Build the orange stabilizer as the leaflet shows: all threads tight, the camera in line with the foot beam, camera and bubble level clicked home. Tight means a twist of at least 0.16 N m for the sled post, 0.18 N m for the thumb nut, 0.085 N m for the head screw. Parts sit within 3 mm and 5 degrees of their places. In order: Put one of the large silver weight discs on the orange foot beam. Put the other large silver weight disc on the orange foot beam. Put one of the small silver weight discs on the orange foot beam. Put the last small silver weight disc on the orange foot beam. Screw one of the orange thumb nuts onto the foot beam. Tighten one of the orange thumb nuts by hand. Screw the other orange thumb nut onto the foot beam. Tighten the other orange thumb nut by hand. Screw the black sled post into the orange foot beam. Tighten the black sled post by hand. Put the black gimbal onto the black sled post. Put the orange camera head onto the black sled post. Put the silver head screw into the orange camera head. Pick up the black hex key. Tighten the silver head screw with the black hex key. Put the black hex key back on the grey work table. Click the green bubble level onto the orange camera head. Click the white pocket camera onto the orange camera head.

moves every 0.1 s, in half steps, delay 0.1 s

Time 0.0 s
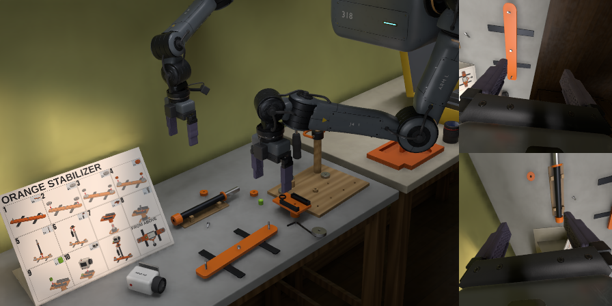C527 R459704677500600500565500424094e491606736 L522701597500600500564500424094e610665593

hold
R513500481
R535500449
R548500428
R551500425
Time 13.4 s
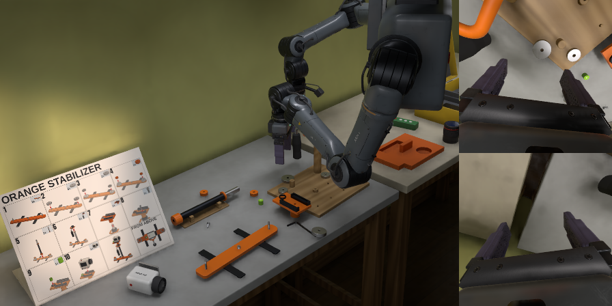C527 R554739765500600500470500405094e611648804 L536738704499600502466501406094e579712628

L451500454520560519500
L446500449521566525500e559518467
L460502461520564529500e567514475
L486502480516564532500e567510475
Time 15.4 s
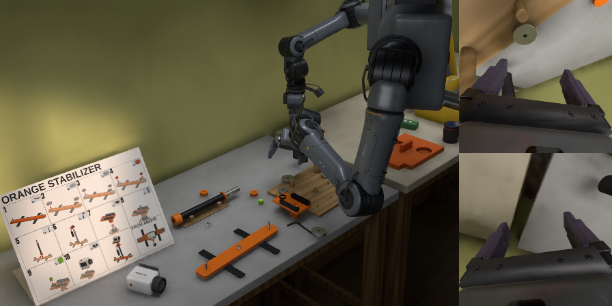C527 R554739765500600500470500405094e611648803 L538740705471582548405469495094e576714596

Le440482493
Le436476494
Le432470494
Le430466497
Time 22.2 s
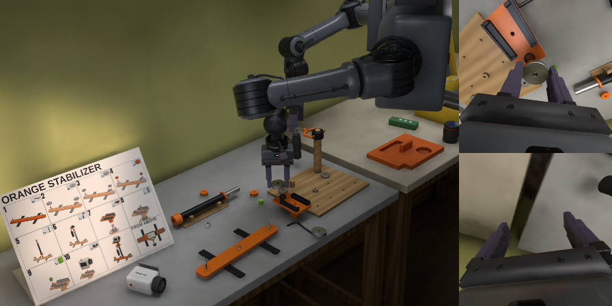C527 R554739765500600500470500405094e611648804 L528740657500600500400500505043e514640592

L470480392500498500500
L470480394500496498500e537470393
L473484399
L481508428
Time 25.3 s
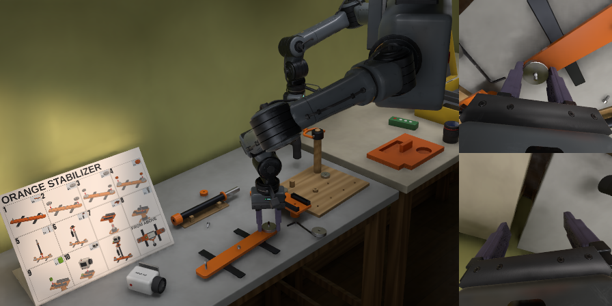C527 R554739765500600500470500405094e611648803 L520757628500600500400500502043e523646567

hold
hold
hold
L502462500e498474498
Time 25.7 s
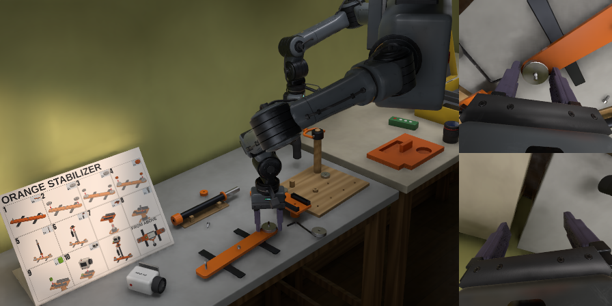C527 R554739765500600500470500405094e611648803 L520757628500600500400500502053e523646567

L510428500500496500505
L544430496500482500500
L586450492500470498500
L610476492500462498500
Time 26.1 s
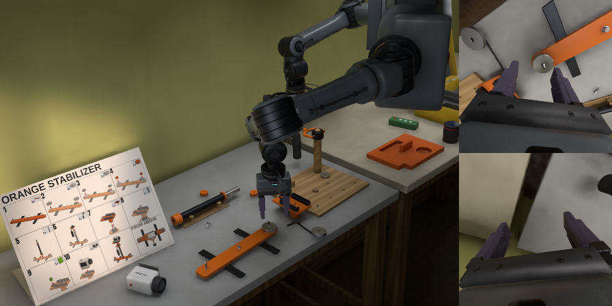C527 R554739765500600500470500405094e611648803 L530743627500600500401500490058e525640562

L616498491500460500500e503516504
L610520492500460500500e497530515
L598534492500464498500
L560526497500478498500
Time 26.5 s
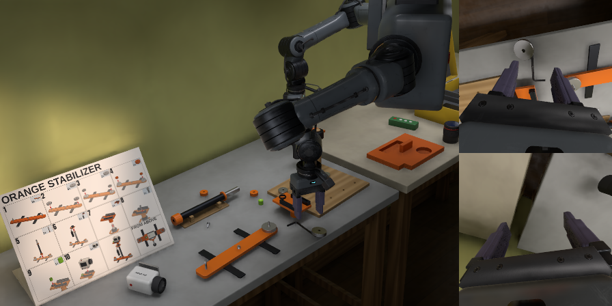C527 R554739765500600500470500405094e611648803 L554747625500600500408500461058e525647564

hold
hold
L498500498
L502504500500500502500
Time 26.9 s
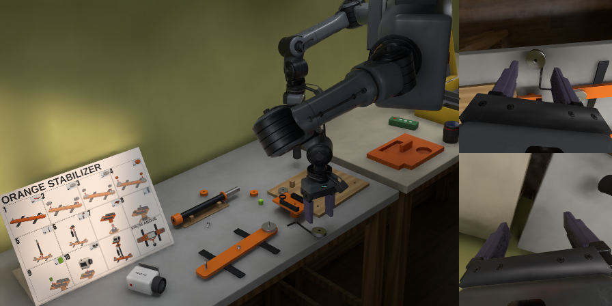C527 R554739765500600500470500405094e611648803 L556748625500600500409500458058e525649564

L502524500496500513500
L502542500494500521500
L500548502497500517500
L498544498
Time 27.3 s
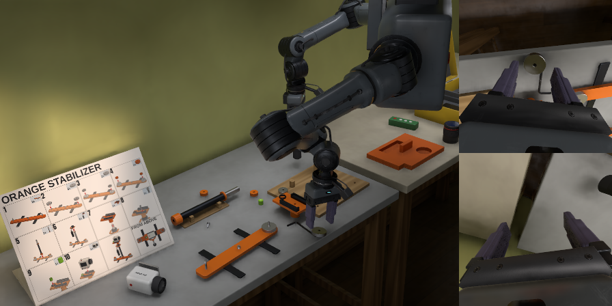C527 R554739765500600500470500405094e611648803 L556756625489599498410489458058e523656571

L495534495
L496522499
L500510502
L500504500
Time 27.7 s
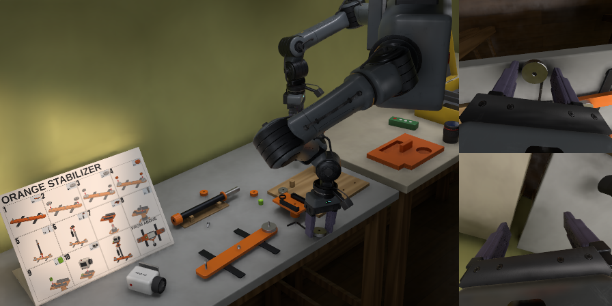C527 R554739765500600500470500405094e611648803 L556761624488599497410488458057e525658570

L500504500500500502460
L500504500500500502460
L500504500500500500460
hold
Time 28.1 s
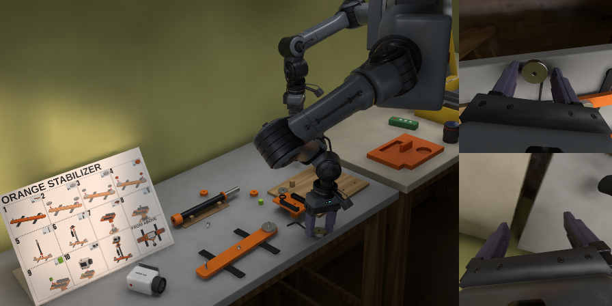C527 R554739765500600500470500405094e611648803 L556761624489599498410489458057e525658569

hold
L496502499498500502460
L496502499500500502490
L498502500500500502490
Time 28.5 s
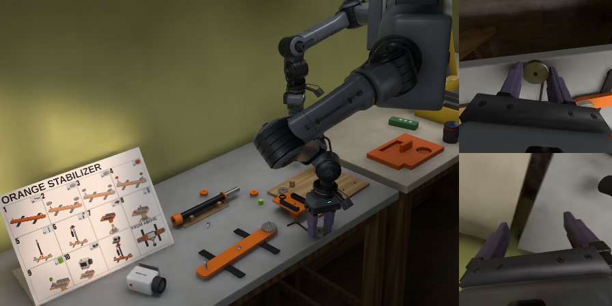C527 R554739765500600500470500405094e611648803 L556761624489599498410489458043e525658569

L500502500500500502490
hold
hold
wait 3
L502474500e492484510
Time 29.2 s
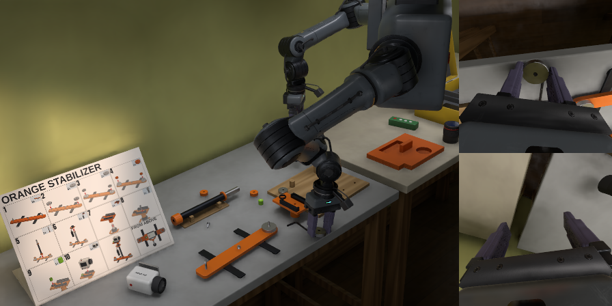C527 R554739765500600500470500405094e611648803 L556761624488599498410489458043e525659569

L500446498
L468444484500502498500
L432456464497504496500
L408466452499506496500
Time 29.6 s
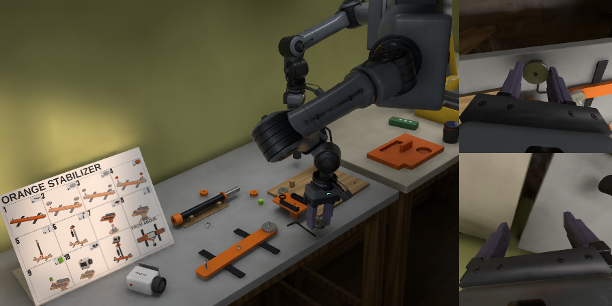C527 R554739765500600500470500405094e611648804 L549750621489599498409489460043e526648562

L399476450501508496500
L397480450501508496500
L397480450499506496500
L397478450499506496500
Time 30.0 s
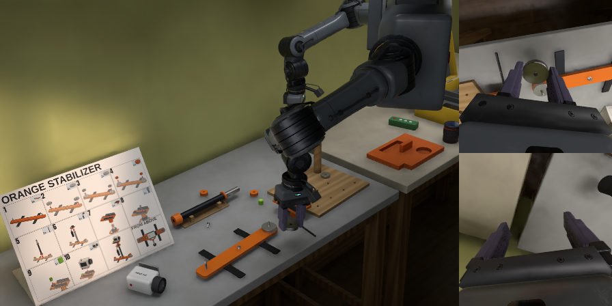C527 R554739765500600500470500405094e611648804 L529746611492600499407493464043e537639547

L397478450500508498500e515478485
L397478448500508498500e505478495
L397478448499506496500
L397478450501506496500
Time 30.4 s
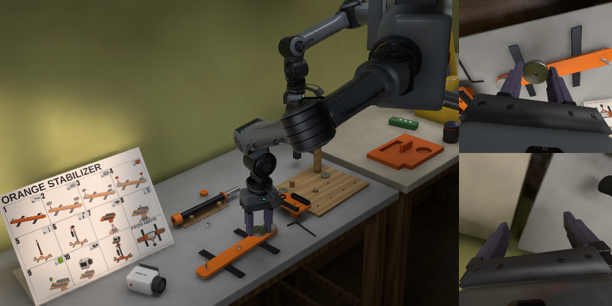C527 R554739765500600500470500405094e611648804 L505741600495600499405495469043e538635544

L397480450501508496500
L399480450500508498500
L404482453500506498500
L428506465500504498500
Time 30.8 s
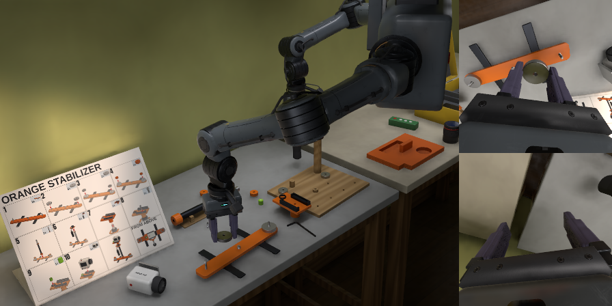C527 R554739765500600500470500405094e611648804 L483736589499600500403499475043e534633549

L458528479500504500500
L484526491
Le493494505
hold
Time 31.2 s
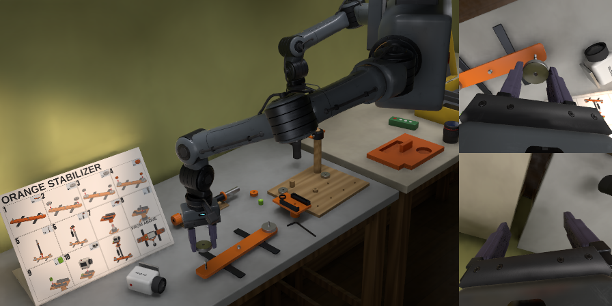C527 R554739765500600500470500405094e611648804 L474740585499600500403500477043e530635553

hold
L502518498
L503536495500500498500
L504544497
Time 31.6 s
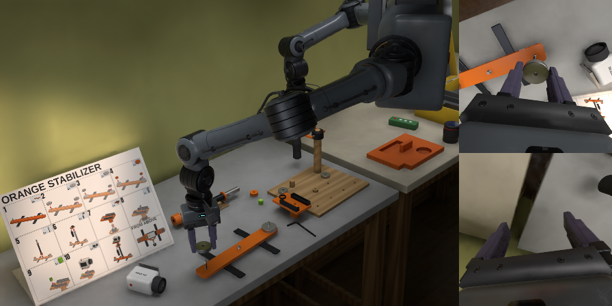C527 R554739765500600500470500405094e611648804 L475744584500600500403500477043e530636554

L500540500
L500526500
L498512500
L500506500
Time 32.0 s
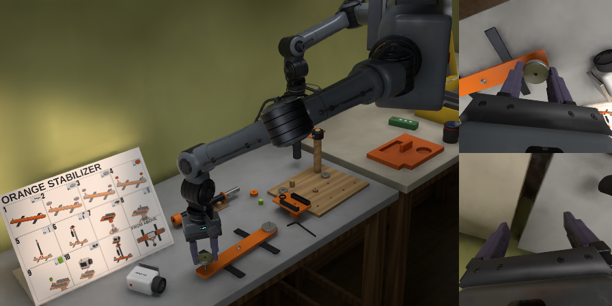C527 R554739765500600500470500405094e611648804 L475750584500600500403500477043e529639556

L500504500
hold
hold
hold
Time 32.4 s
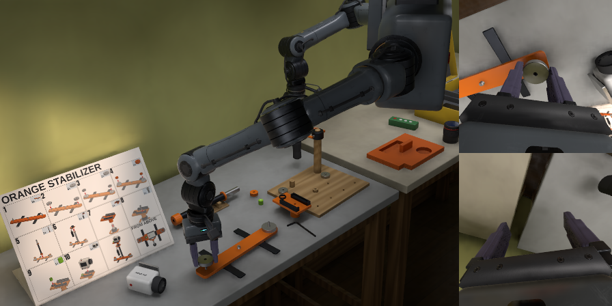C527 R554739765500600500470500405094e611648804 L475751584500600500403500477043e528639556

L500518500
L500536500
L500530500
L500512500
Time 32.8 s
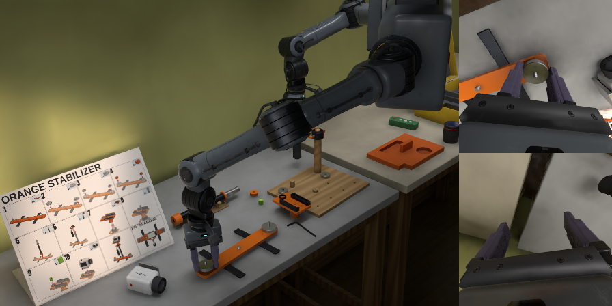C527 R554739765500600500470500405094e611648804 L475757585500600500403500477043e528642558

hold
hold
hold
L500502500500500500510
hold
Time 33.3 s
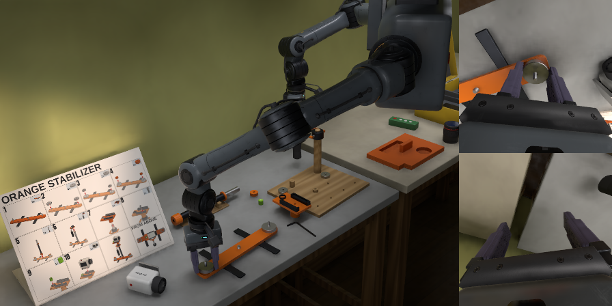C527 R554739765500600500470500405094e611648804 L475757584500600500403500477043e528642558

hold
hold
hold
hold
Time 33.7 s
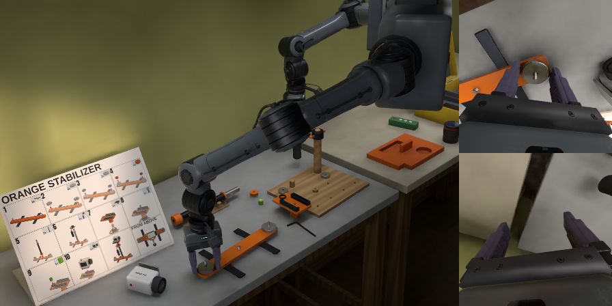C527 R554739765500600500470500405094e611648804 L475757584500600500403500477053e528643558

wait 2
L500464502
L506430511500500500493
L524438542
L547462577e501482496
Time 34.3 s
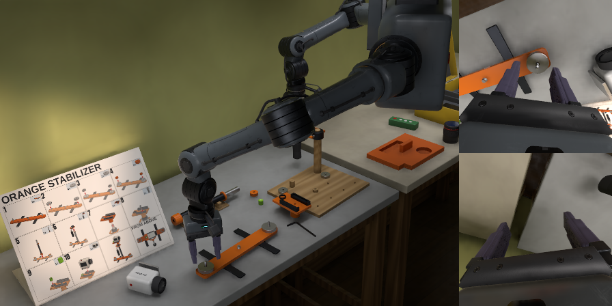C527 R554739764500600500470500405094e611648804 L477746589500600500403500477053e530638554

L558474595500502500500e491486508
L557476597e488490514
L556476593500502498500e480494526
L556476595e478496533
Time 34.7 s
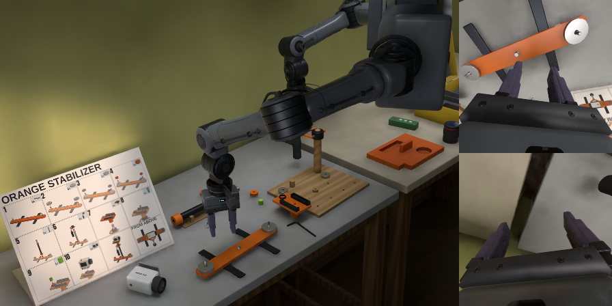C527 R554739765500600500470500405094e611648803 L492740612500600500402500479046e527635558

L557478599e473498540
L559484597500502500500e470500548
L558490595e469502555
L557496599502502500500
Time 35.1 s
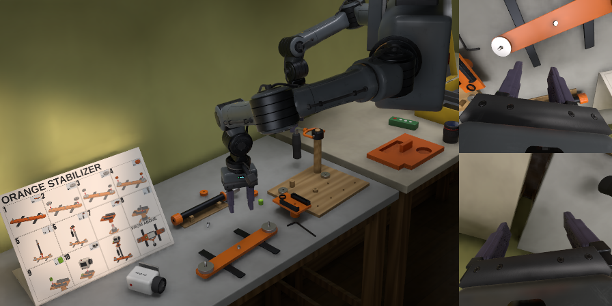C527 R554739765500600500470500405094e611648804 L503737631499600500402499479046e521635568

L559506599
L559510597500502498500
L559516597500502498500
L557518597e479520595
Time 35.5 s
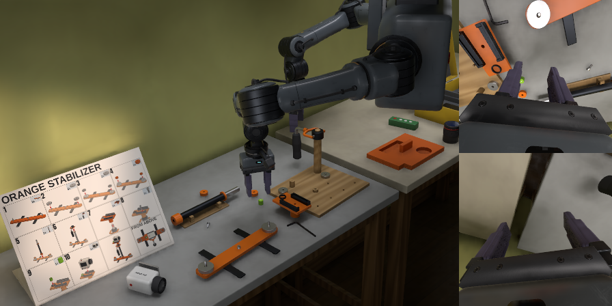C527 R554739765500600500470500405094e611648803 L517739653500600500402500481046e515640587

L558520595500502500500e486522598
L558520595e493522603
L557520597500502500500
L553518590
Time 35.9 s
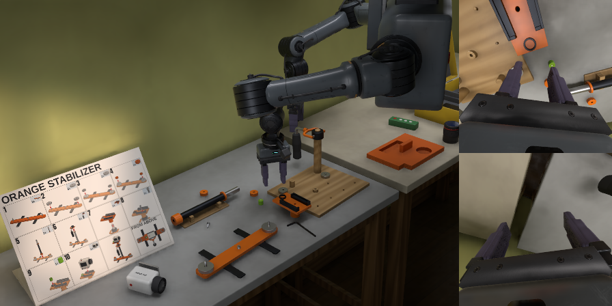C527 R554739765500600500470500405094e611648803 L530744675500600499402500482046e513645610

L534512553
L511504516
hold
L498498498
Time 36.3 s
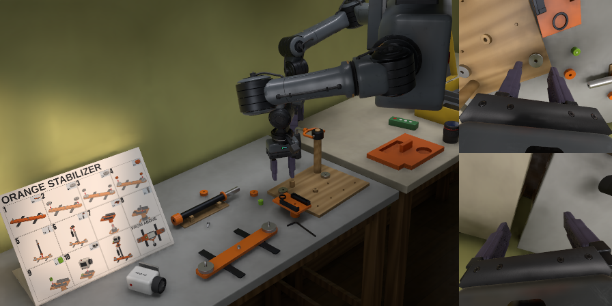C527 R554739764500600500470500405094e611648803 L534745681500600499402500482046e514647618

hold
hold
L500530500
L500558502
